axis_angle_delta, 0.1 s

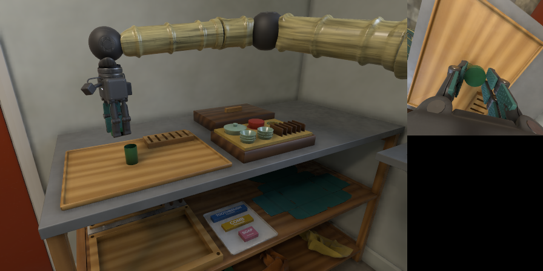R 880 -142 123, 1 0 -100, 89 -46 1, 42. Camera 380 364 349, 38 -86 -36, -92 -40 -1

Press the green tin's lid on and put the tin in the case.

position: -2.2 -1.0 -0.1; rotation: -0.14 0.43 -0.89 1.5; gripper: 3.1
